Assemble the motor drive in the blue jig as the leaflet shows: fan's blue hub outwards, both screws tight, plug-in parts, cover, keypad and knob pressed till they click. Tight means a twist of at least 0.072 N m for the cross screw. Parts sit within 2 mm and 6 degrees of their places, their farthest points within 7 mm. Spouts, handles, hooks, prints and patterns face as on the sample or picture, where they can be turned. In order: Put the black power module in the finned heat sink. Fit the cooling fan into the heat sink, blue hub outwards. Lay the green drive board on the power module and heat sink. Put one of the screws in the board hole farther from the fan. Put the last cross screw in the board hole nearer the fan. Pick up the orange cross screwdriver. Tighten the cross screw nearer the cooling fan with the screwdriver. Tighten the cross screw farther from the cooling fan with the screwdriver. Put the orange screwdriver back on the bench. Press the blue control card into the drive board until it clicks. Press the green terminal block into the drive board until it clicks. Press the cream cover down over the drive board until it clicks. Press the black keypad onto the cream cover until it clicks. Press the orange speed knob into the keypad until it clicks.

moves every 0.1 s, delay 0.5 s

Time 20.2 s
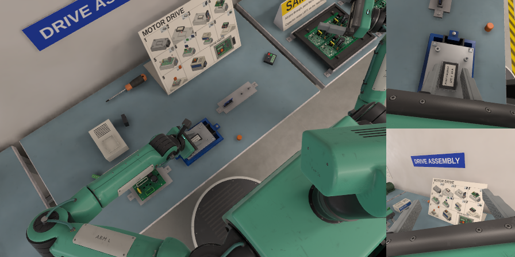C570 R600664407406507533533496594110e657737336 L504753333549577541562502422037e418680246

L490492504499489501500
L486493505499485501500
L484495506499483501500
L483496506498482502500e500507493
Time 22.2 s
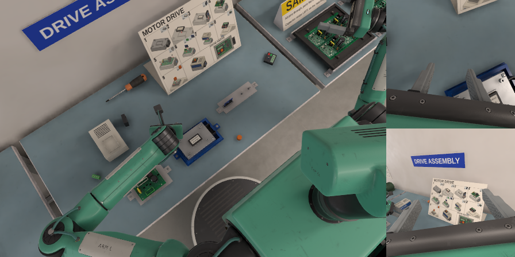C570 R600664407406507533533496594110e657737336 L473747344489584552598501519057e421692242

L482499503498482499500
L483500503498482499500
L483500503498481499500
L484500503498481499500
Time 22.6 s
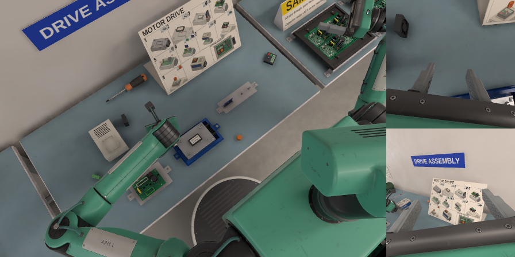C570 R600664407406507533533496594110e657737336 L467747345477586546590501543057e423694246

L484500503499482499500
L484500502499482498500
L484500502499481498500
L484500502499481498500
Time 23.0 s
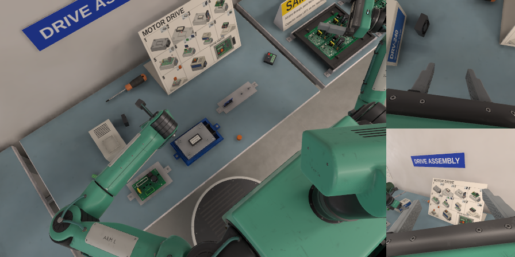C570 R600664407406507533533496594110e657737336 L459747347468588536575501566057e425696251

L484500503499482498500
L485501503499482498500e504500512
L485501502499481498500
L485501502499481498500
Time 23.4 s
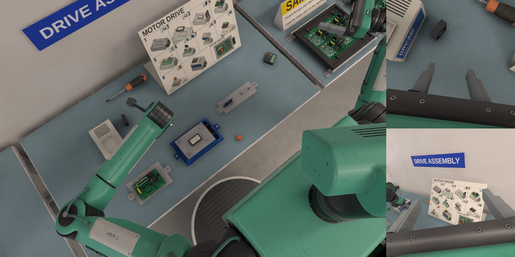C570 R600664407406507533533496594110e657737336 L451747349461589523551500586057e427698255

L485501502500482498500
L485501503500482499500
L485502503500482498500e505499511
L485502503500482498500e501491512
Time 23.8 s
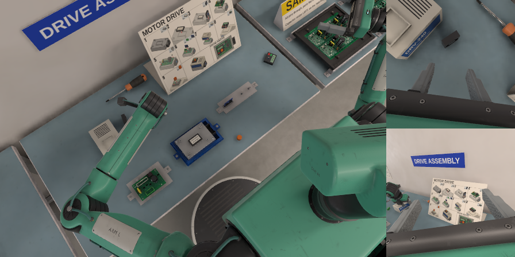C570 R600664407406507533533496594110e657737337 L444748350460591510525500597057e429699259

L485502503500482498500e501492512
L486503503500482498500e504498511
L487504502501482498500
L488505502501484498500
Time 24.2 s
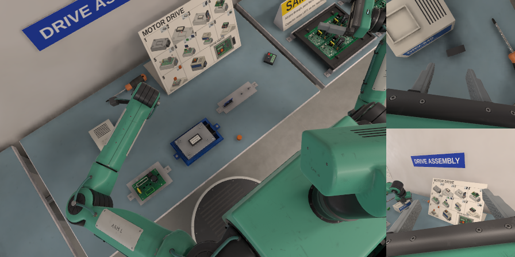C570 R600664407406507533533496594110e657737336 L439749351461592500501500600057e431699263

L491507501501488499500
L494506500501492500500
L497503499
L499500499
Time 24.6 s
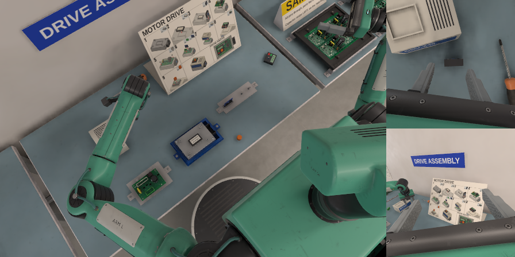C570 R600664407406507533533496594110e657737337 L433750353465593490474500596057e432698267

L500499499500500500500
hold
L500500499
L499505498
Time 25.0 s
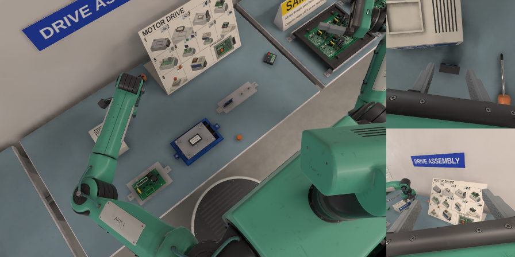C570 R600664407406507533533496594110e657737336 L430753354467594487461499592057e433699269

L498510496
L498512496
L499511498500500500500
L501506499
hold
L500499499
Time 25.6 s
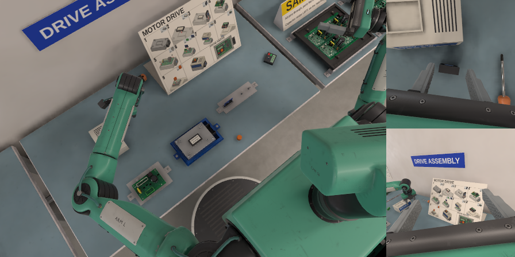C570 R600664407406507533533496594110e657737336 L430755354467594487461500592057e434700269

hold
L500499498500500500469
hold
hold
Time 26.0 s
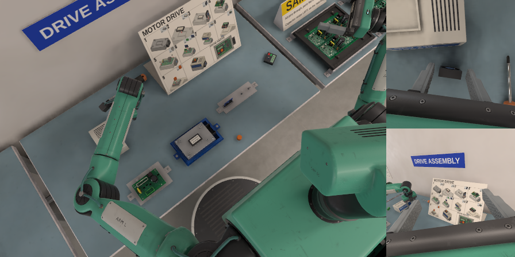C570 R600664407406507533533496594110e657737336 L429759353467594486461500592057e434701269

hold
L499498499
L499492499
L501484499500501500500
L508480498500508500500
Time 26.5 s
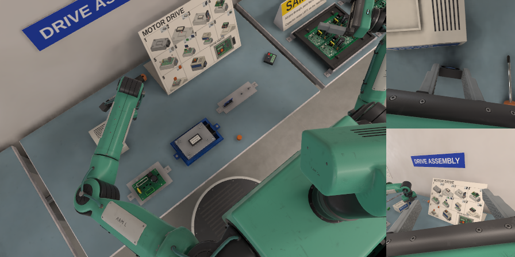C570 R600664407406507533533496594110e657737336 L429758353467594486461500592039e434701269

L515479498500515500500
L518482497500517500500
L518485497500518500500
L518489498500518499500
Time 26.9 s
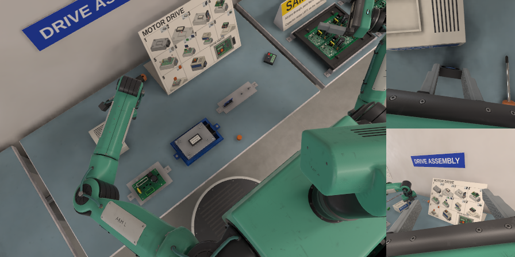C570 R600664407406507533533496594110e657737336 L429755353467594486462500592039e434700269

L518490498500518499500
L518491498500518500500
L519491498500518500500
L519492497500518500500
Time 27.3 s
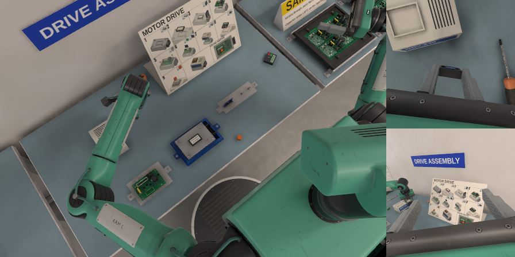C570 R600664407406507533533496594110e657737336 L438747353465593496489500599039e431697266

L519493497500518499500
L518494497500517499500
L518494497500517500500
L519494498500518500500
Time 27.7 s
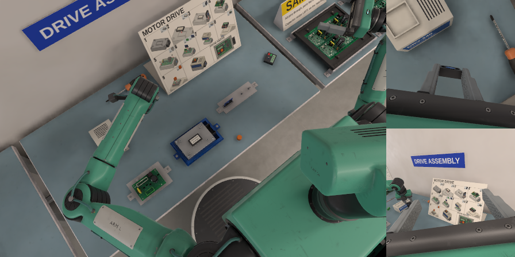C570 R600664407406507533533496594110e657737336 L446744353465594505516501599039e429695264

L520494498501518499500
L519495497501518499500
L519495497500518500500
L519496497500518500500
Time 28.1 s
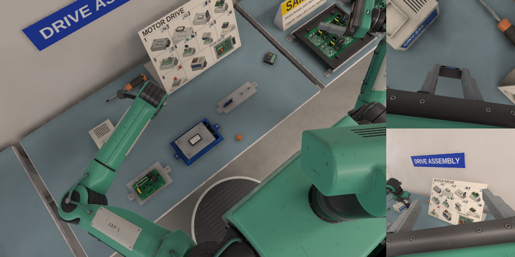C570 R600664407406507533533496594110e657737337 L453742352467594512538501592039e428694263

L519496498500518500500
L519496497500518500500
L520496497500518500500
L520497496500518500500
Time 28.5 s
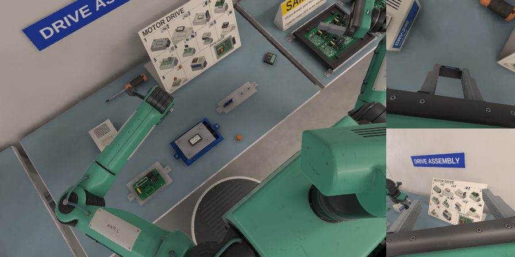C570 R600664407406507533533496594110e657737337 L461740352472594521562501579039e427692262

L520497497500518499500
L519497497500518499500
L519498497500518500500e499494503
L520498496501517500500
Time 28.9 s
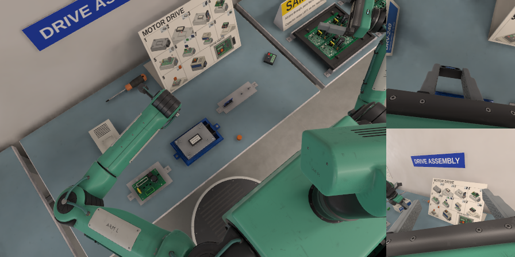C570 R600664407406507533533496594110e657737337 L470739351479594527581501559039e426691262

L520498496501517500500
L520498496500518500500
L520498496500518500500
L520499496500518499500
